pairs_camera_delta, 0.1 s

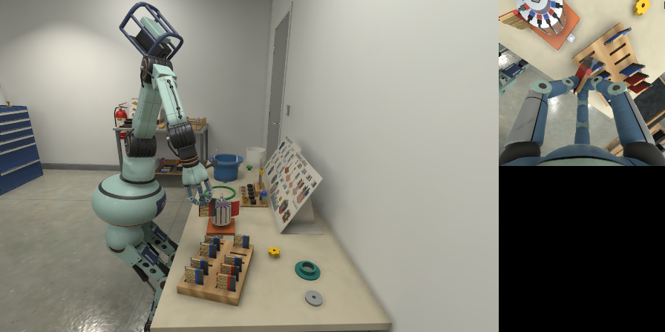R -167 128 863, 19 90 40, 25 35 -90, 2, tips 0 -13 145, 6 5 143, -5 5 143. Base. Camera 612, 5 -94 -33

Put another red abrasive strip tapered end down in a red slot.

position x=-1 y=-34 z=+47 rotation rx=+2.3 ry=-10.7 rz=-3.9 grip=+8 thumb thumb_x=+0 thumb_y=+19 thumb_z=-11 index index_x=-19 index_y=-12 index_z=-15 middle middle_x=+20 middle_y=-13 middle_z=-16 | base forward=+0 left=+0 turn_left=+0.0
